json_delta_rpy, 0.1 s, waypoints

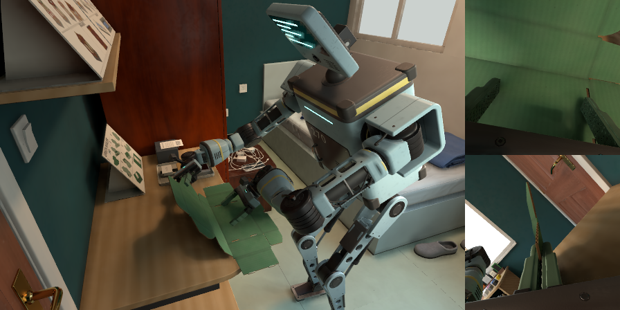R 618 -137 885, 25 96 9, 81 -16 -56, 2. L 477 -45 778, 80 -1 -60, -1 -100 0, 110. Base. Camera 709 795 1517, -25 -84 -49, -95 31 -3

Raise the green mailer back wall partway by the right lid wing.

{"right": {"position": {"x": -31.6, "y": -0.3, "z": 20.0}, "rotation": {"roll": 1.9, "pitch": -12.3, "yaw": 4.0}, "grip": 0.00}, "left": {"position": {"x": -1.3, "y": 1.8, "z": -6.6}, "rotation": {"roll": 0.0, "pitch": 0.9, "yaw": 0.0}}, "base": {"forward": -0.1, "left": 0.1, "turn_left": 0.0}}
